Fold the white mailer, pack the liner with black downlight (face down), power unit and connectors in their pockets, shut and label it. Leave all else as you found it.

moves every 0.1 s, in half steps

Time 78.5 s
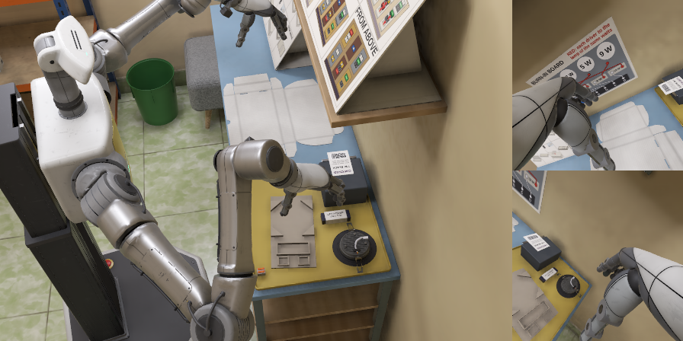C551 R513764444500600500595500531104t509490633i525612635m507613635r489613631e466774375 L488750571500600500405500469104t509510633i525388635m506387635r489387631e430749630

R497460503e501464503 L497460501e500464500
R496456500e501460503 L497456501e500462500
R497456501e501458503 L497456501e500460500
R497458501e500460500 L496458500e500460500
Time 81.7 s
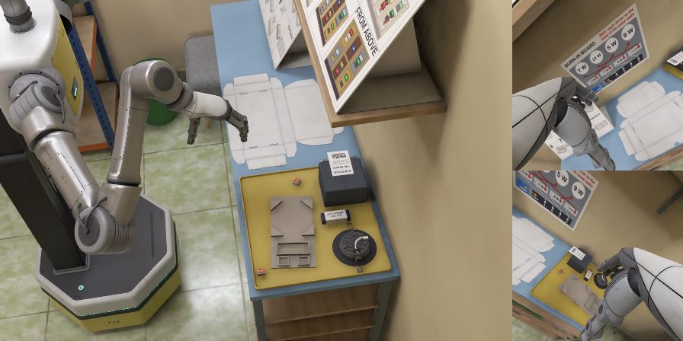C551 R461753486500600500599500514104t509490633i525612635m507613635r489613631e401761427 L457738615500600500401500485104t509510633i525388635m506387635r489387631e409735684

hold
hold
hold
hold
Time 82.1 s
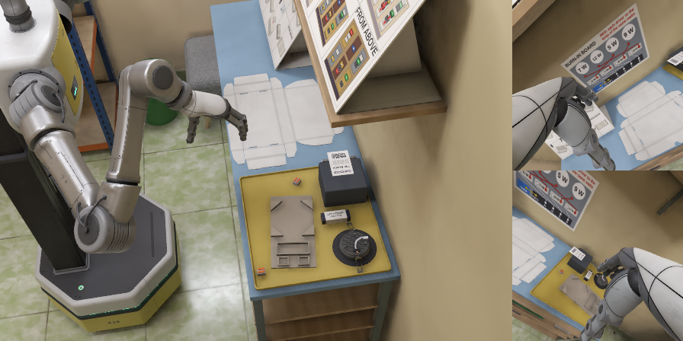C551 R460752487500600500599500514104t509490633i525612635m507613635r489613631e401761427 L457737616500600500401500485104t509510633i525388635m506387635r489387631e409735684

hold
E493509
E475531
E453559
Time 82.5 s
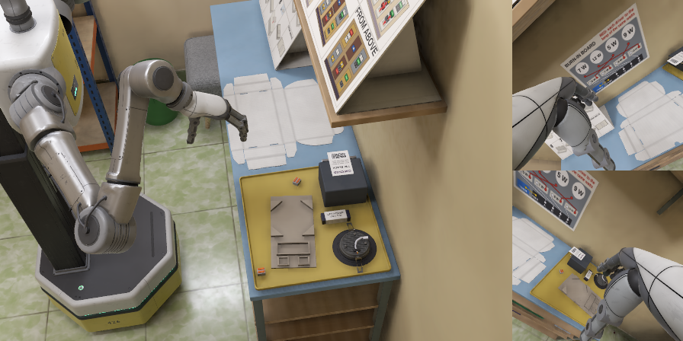C551 R460752487500600500599500514104t509490633i525612635m507613635r489613631e401761427 L457738616500600500401500485104t509510633i525388635m506387635r489387631e409735684

E439576
E443571
E463547
hold
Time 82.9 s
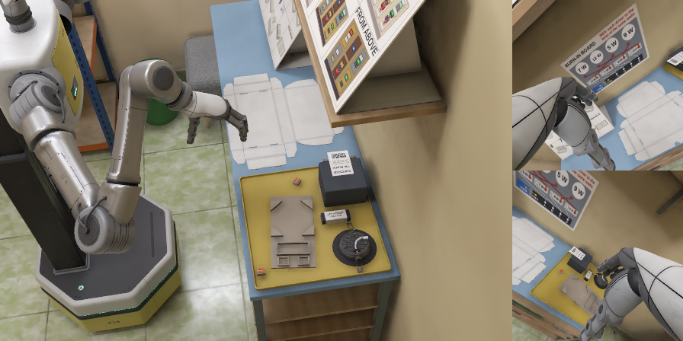C551 R460752487500600500599500514104t509490633i525612635m507613635r489613631e401761427 L457738616500600500401500485104t509510633i525388635m506387635r489387631e409735684

hold
hold
hold
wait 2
R510520519498492502500t500502501i500498501m500498500r500498500e498490496 L507526511500510502500t500498501i500502501m500502500r500502500e480502526
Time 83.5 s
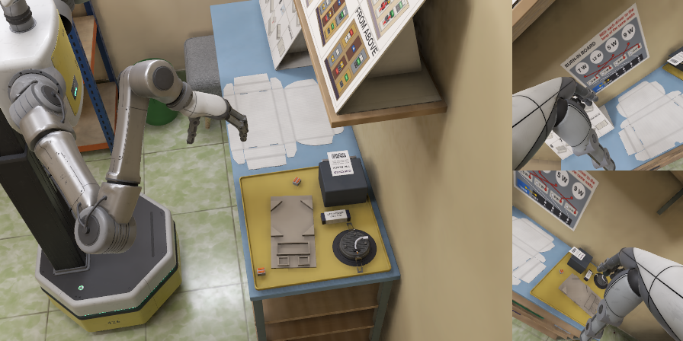C551 R460752487500600500599500514104t509490633i525612635m507613635r489613631e401761427 L457738616500600500401500485104t509510633i525388635m506387635r489387631e409735684

R526542538498486504500t501505501i500495501m500495500r500495500e495478492 L516554519502522504500t501495501i500505501m500505500r500505500e462502548
R533552547498482504500t501506500i500496500m500495500r500495500e497474494 L523568526502526504500t501494500i500504500m500505500r500505500e455502552
R533554547498482502500t501506500i500497499m500494500r500494500e513492507 L525570528500528504500t501494500i500503499m500506500r500506500e462516544
R535558547498482504500i500498498m500495500r500495500e530520521 L525572526501528506500i500502498m500505500r500505500e471536533
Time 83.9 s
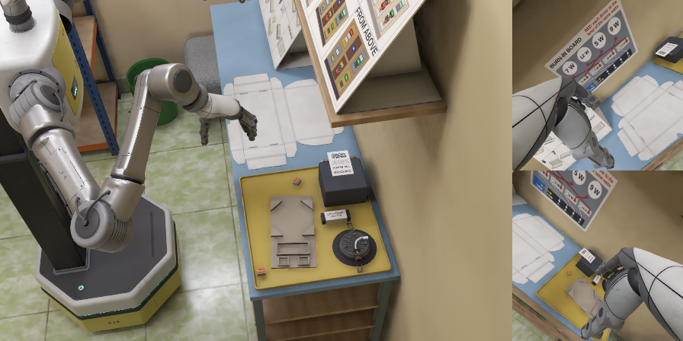C551 R466762495496600498597504526093t510497634i525605637m506607635r489607631e401757426 L462750620497600502400497503093t510503634i525395637m506393635r489393631e401735693

R537560549498480504500t501505500i500495498m500494500r500494500 L524576524501530506500t501495500i500505498m500506500r500506500
R537560551498480504500t501507500i500493499m500493500r500493500 L526576524500530504500t501493500i500507499m500507500r500507500
R535560551498480502500i500492500m500491500r500491500 L525576526500530504500i500509500m500509500r500509500
R535560551498480502500t501507500m500490500r500490500 L523574526502530504500t501493500i500506500m500510500r500510500
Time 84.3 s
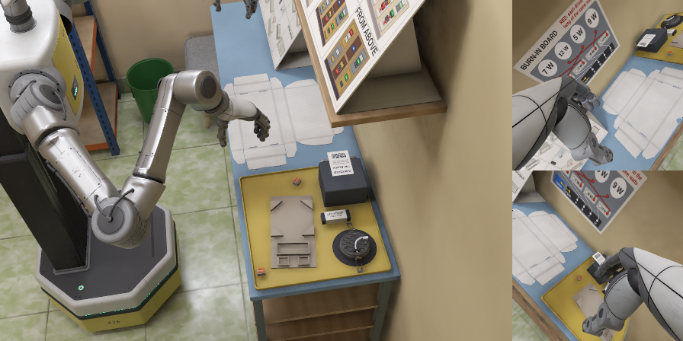C551 R474775505493600495592508539077t511504634i524597635m506598635r489598631e409764433 L467766625493600504403492524077t511496634i525404635m506402635r489402631e397745697

R535560551498480504500t501508500i500494500m500489500r500489500 L523574526503528506500t501492500i500506500m500511500r500511500
R535560551498480504500t502510500i500492500m500489500r500490500 L524576524503528506500t502490500i500506500m500511500r500510500
R537560551498480504500t502511500i500490500m500495500r500495500 L526576524500530504500t502489500i500507500m500505500r500505500
R537560549496480504500t502511500i500489500m500495500r500495500 L524574524500530504500t502489500i500508500m500505500r500505500
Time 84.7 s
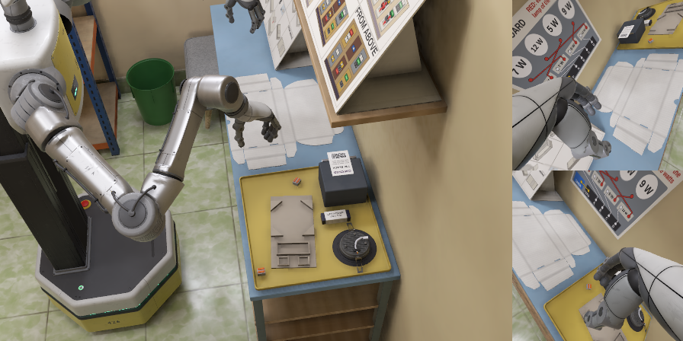C551 R482788516490599492585513551055t513515634i524587635m506585635r489586631e417771442 L472782630490599508411487544055t513485634i524412635m506415635r489414631e395753698

R535560549498480502500t502509500i500495500m500494500r500494500 L524572524502528504500t502491500i500509500m500506500r500506500
R535560549498480502500t501509500i500495500m500491500r500491500 L524572522502528504500t501491500i500510500m500509500r500509500
R535560549498480504500t501508500i500494500m500495500r500495500 L524574522502530504500t501492500i500511500m500505500r500505500
R537560551498480504500t501509500i500491500m500494500r500494500 L526576524502530504500t501491500i500511500m500506500r500506500
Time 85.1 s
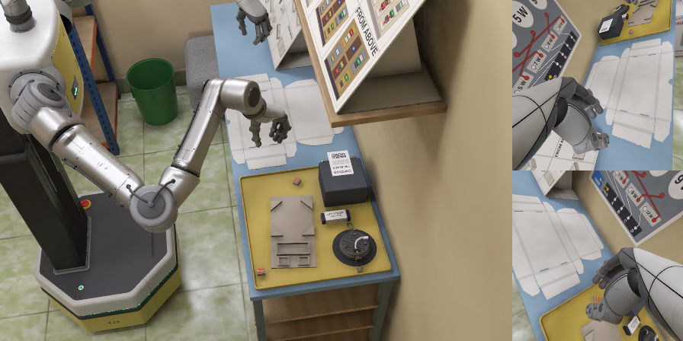C551 R489801526487599488576517563035t515526634i524578635m506577635r489578631e423777452 L478798636488599512423483562034t515474634i524424635m506423635r489422631e395760697

R539564551498480502500t501508500i500490500m500494500r500494500 L528578523503528506500t501492500i500504500m500506500r500506500
R547572548498482502500t501507500i500489500m500491500r500491500 L534584521503526506500t501493500i500504500m500509500r500509500
R550578542498484502500t500502500i500495500m500495500r500495500 L540586520502524504500t500498500i500505500m500505500r500505500
R549572528t500502501i500496500m500495500r500495500 L541578514502516500500t500498500i500505500m500505500r500505500
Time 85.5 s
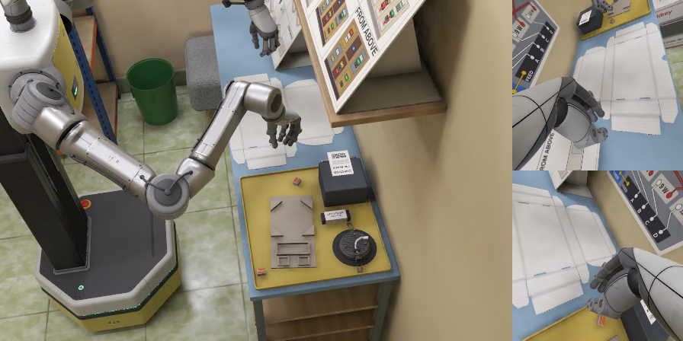C551 R498816536486598485566521572017t516535634i525566635m506569635r489569631e429781464 L485816641486598516438479576018t516465634i525431635m506431635r489431631e399766691

R541558512500496498500t500501499i500498499m500499499r500496500 L539560508t500501500i501500500m500501500r500504500
R522534504t501512496i499492497m500496498 L522530502t501492498i500503499m500503499
R506510499500500498500t500501500i500499500m500498500 L506506499t500501500i500501500m500502500r500501500
Rt500506499i500498500m500498500 Lt499500500m500501500r500501500
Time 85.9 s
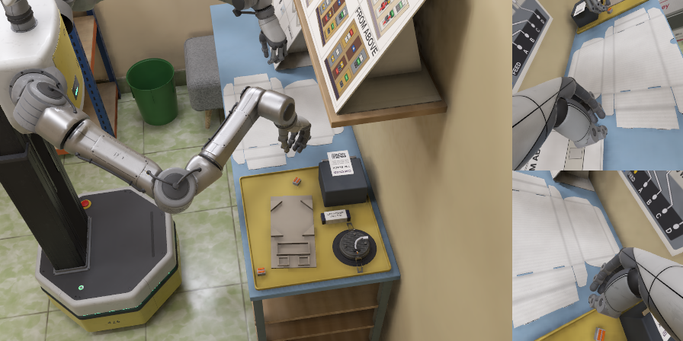C551 R504824538486598484565521573006t517541632i524561634m506565634r489566631e430784469 L491825642487598516440479577011t517462633i525435635m506434635r489434631e402770687

Rt501513496i499494498m500497499 Lt500492498i499505499m500503499
Rt499497501i501502501m500500501 Lt500501501i500501500m500501500
Lt499500500i500501500
Rt498490503m500501501 Lt500495499i500504499m500503500
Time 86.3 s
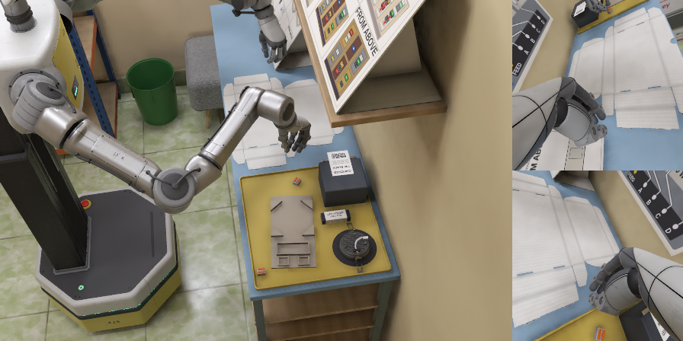C551 R504824537486598484565521573004t517543632i524561635m506564635r489565631e430784469 L491824642487598516440479577008t517461633i524437635m506436635r489435631e402770687

L496496498t500502500i500499500m500500501
Lt499503501m500499500
hold
hold
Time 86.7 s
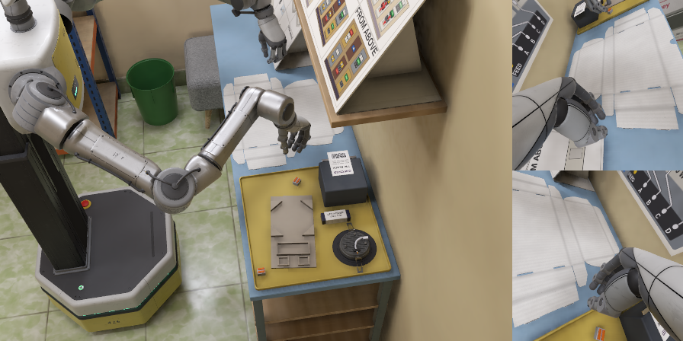C551 R504824537486598484565521573012t516536634i525564636m506565635r489565631e430784469 L491824642488598516440479577011t516463634i525436635m506435635r489435631e402770687

R500516500 L500516500
R500536502 L502536500
R500552502 L504552500
R500556500 L504554502e508520481
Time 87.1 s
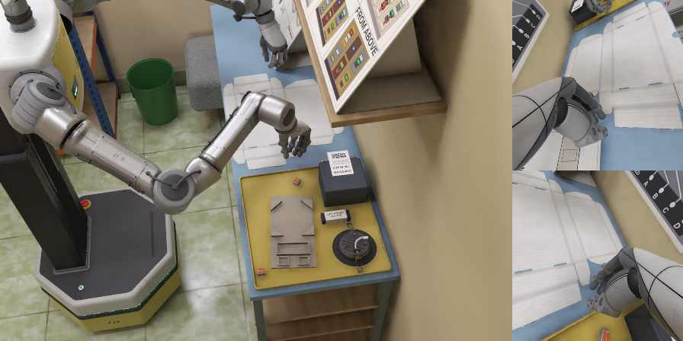C551 R505831538486598484565521573012t516536634i525564636m506565635r489565631e429787471 L492831642487598516440479577012t516464634i525436635m506435635r489435631e402773685

R500548500500502498500 L500548500
R496536500 L498536500
R496518500 L496518500
L496504500500500500500
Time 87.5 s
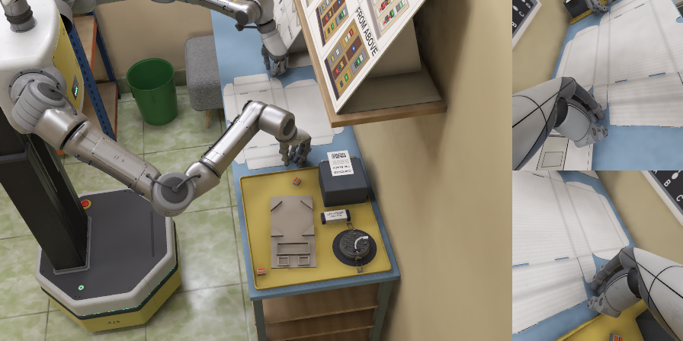C551 R505838538487598485566520572012t516536634i525563635m506565635r489565631e428790472 L492839642487598516440479577012t516464634i524436635m506435635r489435631e402776684

hold
R498504498i500502500 Li501499501
R496504496 Li501498501
R487502495 L488500499
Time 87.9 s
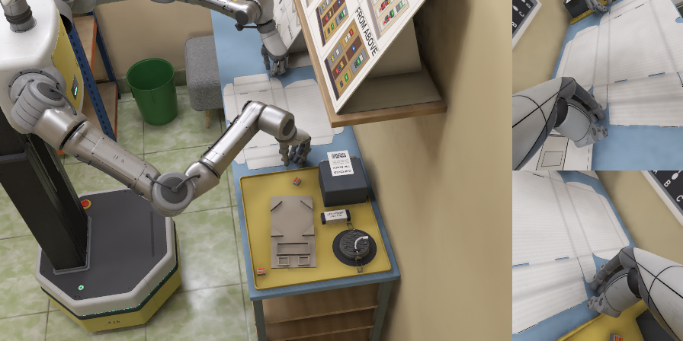C551 R505839538487598485566520572012t516536634i525564635m506565635r489565631e428790472 L492839642487598516440479577011t516464634i525437635m506435635r489435631e403776683

R479500494i500503501 L480498496
R476500496 L476498496i501497501
R476500496 L478498496
R470500497 L472500497i500497501
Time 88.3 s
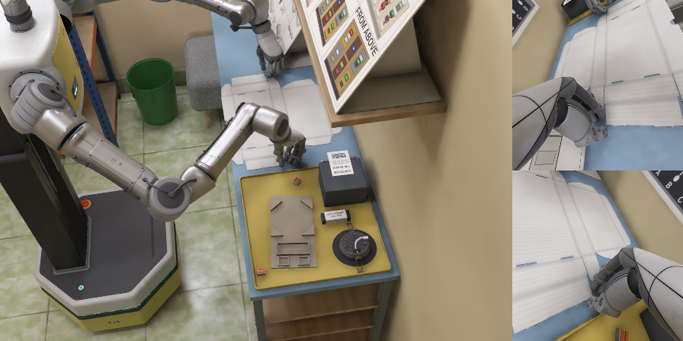C551 R500838537487598485566520572012t516536634i525565635m506565635r489565631e426791469 L487838641487598516440479577012t516464634i525436635m506435635r489435631e400777686

R463502495 L464500497
R457502494500500502500 L458500498
R457502494 L457500496
R465502495 L467500495
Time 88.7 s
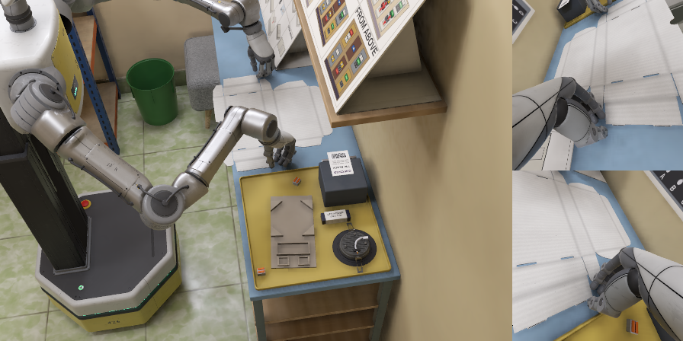C551 R493838536487598485566520572013t516536634i524565635m506565635r489565631e422793464 L480838641488598516440479577013t516464634i525435636m506435635r489435631e394777691

R478498496i501501501 L478496496r500499500
R492474497 L492474497
R500448498502496502500t500499500i501502501m500501500r500501500 L497452492502500498500t500502500i500498500m500498500r500498500
R505424493512482499500i500500499 L489450471503498490500t499505500i500497499m500495500r500496500
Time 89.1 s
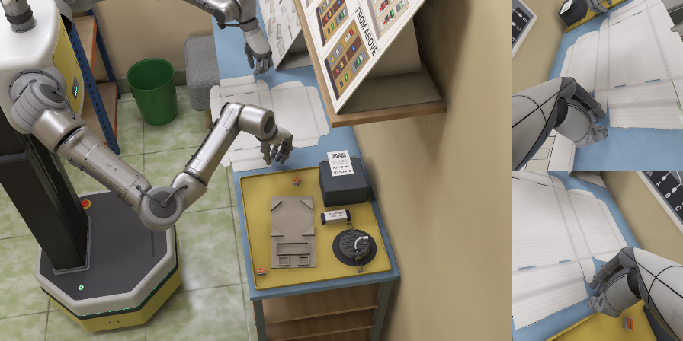C551 R492832536487598486564519574014t516536634i526567636m506565635r489566631e422792462 L478832639489598517439480577015t516465634i525433636m506434635r489433631e393776693

R507418487522466498500t500499500m500501500 L473468448506494483500t500502500i500500499m500498500r500499500
R506424481530456499500t500498500i499501499m500502500r500502500 L464484437508492479500t499503500i500498500m500497500r500497500
R506434479534452499500 L464492433508492479500
R506444479536452499500t500497500i500502500m500503500r500503500 L464496433508492479500t499505500i500495500m500495500r500494500
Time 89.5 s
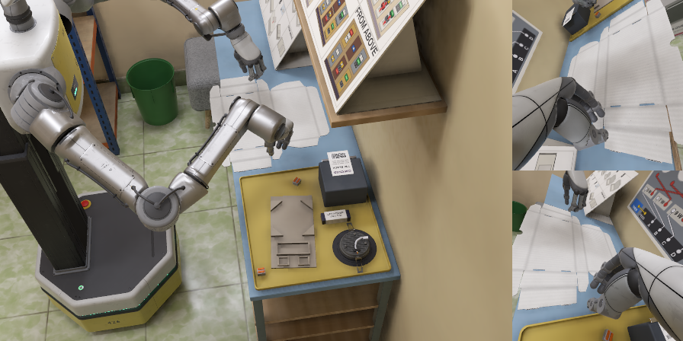C551 R493817533490599503537501593017t516534634i525567635m506567635r489568631e422784456 L472829626502597523432484572022t515468634i525430636m506430635r489430631e391779693

R506448481534454499500 L464496433508492479500t500501500i500499500m500499500r500499500
R505456486528460499500t500498500i500502500m500502500r500502500 L462494435506492479500t499503500i500496500m500496500r500497500
R503464490522470498500 L462494435506492477500t500501500i500499500m500499500r500499500
R502480496512482499500 L464496435508490477500t499505500i500495500m500495500r500495500
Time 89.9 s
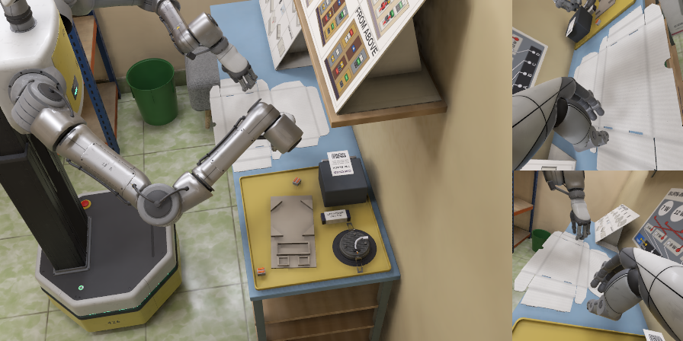C551 R495809531488598519513483598022t515532634i525569635m506570635r489570631e424781457 L466828613516595529426492567028t515471634i525427635m506427635r489426631e391787689

R500492498 L464496433508490477500t500501500i500499500m500499500r500499500
L464494433508492479500t499504500i500496500m500496500r500496500
L464496433508492479500t500501500i500499500m500499500r500499500e521536444
L463498431510492479500t499505500i500496500m500496500r500496500
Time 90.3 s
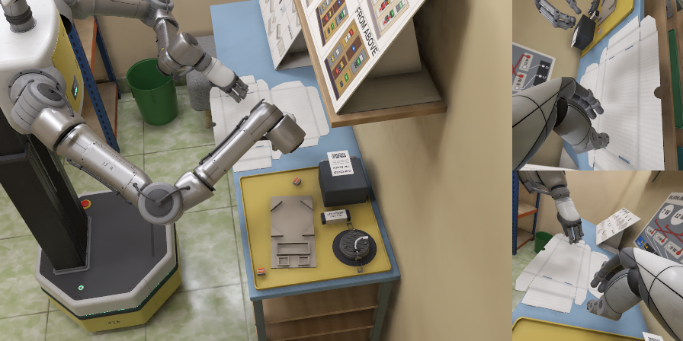C551 R495809531487597519511483598022t515532634i525570635m506570635r489570631e425781458 L461827600526590535422499562035t514475634i525424635m506423635r489423631e394797678

L465500429510492479500t500501500i500499500m500499500r500499500
L469508423508492481500t499504500i500496500m500496500r500496500
L474518420506494483500t499506500i500494500m500494500r500494500
L485524429505498489500t499509500i500491500m500491500r500491500
